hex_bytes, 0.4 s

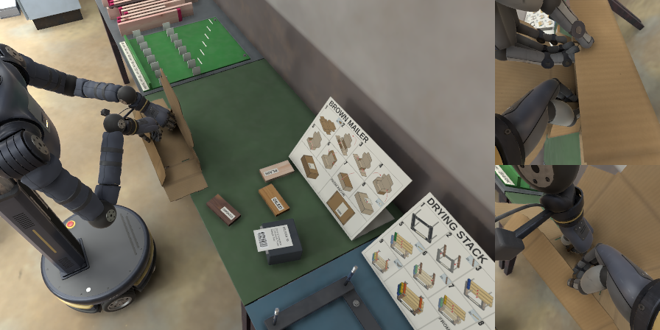R -387 1067 975, 9 99 9, 66 -13 74, 8, tips 17 28 126, 18 54 125, 4 49 123, -12 50 120, -27 51 109. L -337 1114 1077, 35 86 36, -76 4 65, 0, tips 19 -43 122, 19 -56 126, 5 -50 124, -12 -49 120, -24 -48 109. Base. Camera 1933, 0 79 61, 100 0 0

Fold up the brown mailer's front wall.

7AE8F88967D480E7A8BCA7E378A7F381B88580C8008B281B7FF8B38107F98BA800800800800800800800FFF800800800800800800800800800800800800800800800800800800
